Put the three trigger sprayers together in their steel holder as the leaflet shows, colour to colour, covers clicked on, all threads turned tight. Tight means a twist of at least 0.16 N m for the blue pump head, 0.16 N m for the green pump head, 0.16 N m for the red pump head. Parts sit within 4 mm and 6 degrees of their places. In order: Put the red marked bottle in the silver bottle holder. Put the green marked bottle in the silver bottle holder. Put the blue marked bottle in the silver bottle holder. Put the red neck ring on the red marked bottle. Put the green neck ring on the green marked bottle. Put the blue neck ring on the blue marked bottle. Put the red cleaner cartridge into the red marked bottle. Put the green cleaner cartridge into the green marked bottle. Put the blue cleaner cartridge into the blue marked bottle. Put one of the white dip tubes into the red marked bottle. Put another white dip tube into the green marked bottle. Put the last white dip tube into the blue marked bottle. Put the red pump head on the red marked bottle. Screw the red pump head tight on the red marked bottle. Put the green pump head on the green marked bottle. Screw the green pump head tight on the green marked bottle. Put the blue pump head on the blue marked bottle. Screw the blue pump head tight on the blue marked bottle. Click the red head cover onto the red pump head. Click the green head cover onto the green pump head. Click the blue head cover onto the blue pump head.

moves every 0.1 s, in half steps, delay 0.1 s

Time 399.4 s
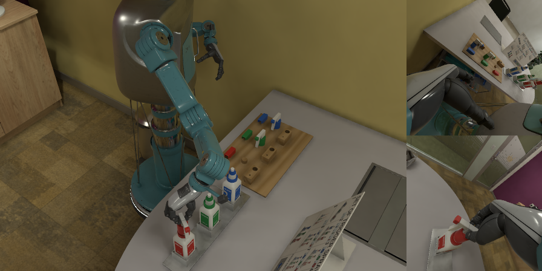C544 R477763435500600500404500471011t515534624i521558625m504561625e487731512 L499774650454522414423442526096t515512623i521394624m504394625e430751706

R500498500500466500500t499499500i500501500m500502500
R500476500500478500500t500498500i500502500m500503500
R500454500500484500500t500497500i500503500m500504500
R500462500500456500500t500495499i500506499m500504500
R502486500500420500500t500496500i500505500m500502501e471546525
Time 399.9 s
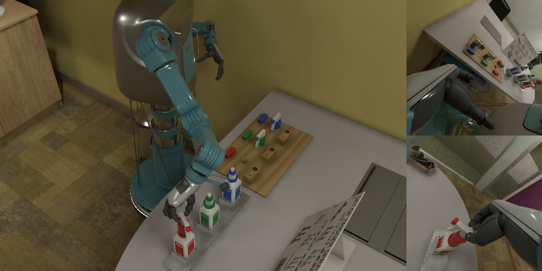C544 R477757435500600500414500449018t515531625i521562626m504565625e486735515 L499774650454522414423442526096t515512623i521394624m504394625e430751706

R502500500500402500500i500503500m500500501e456556526
R500500500500396500500m500499500
R502500502500396500500t501500500
R502500502500396500500
R500500502500396500500
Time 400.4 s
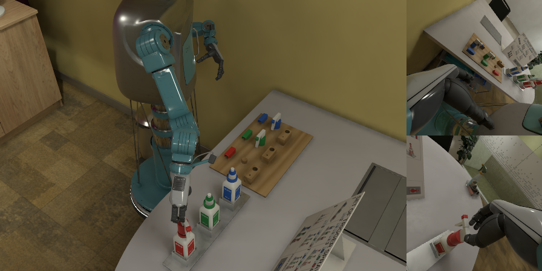C544 R478756435500600500488500401024t515527625i521566625m504566625e476746519 L499774650454522414423442526096t515512623i521394624m504394625e430751706

R498500500500396498500
R500500500502396498500
R500500502502396498500
R498500502500396498500
R498500502500396498500
